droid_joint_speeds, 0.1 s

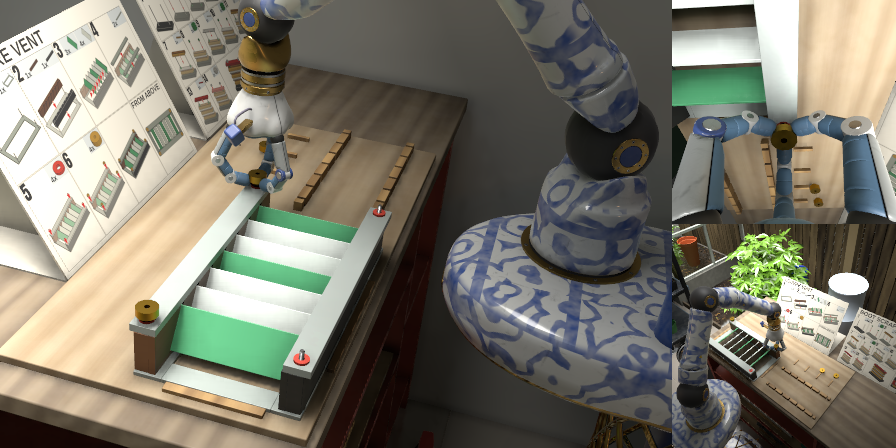R joints -28 34 -35 104 25 50 14, 519 12 84, 0 1 -100, 84 -54 0, 20, tips 0 -18 132, 16 8 131, -15 9 132. Torso joints 535. Camera 147 1092 707, 19 -84 -51, -96 -28 9

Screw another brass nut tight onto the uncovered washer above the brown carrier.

[-0.31, 0.16, -0.45, -0.01, 0.37, 0.12, 1.93, 0.96, 0.000, 0.000, 0.000, 0.000, 0.000, 0.000, 0.000, 0.000, 0.000, 0.000]
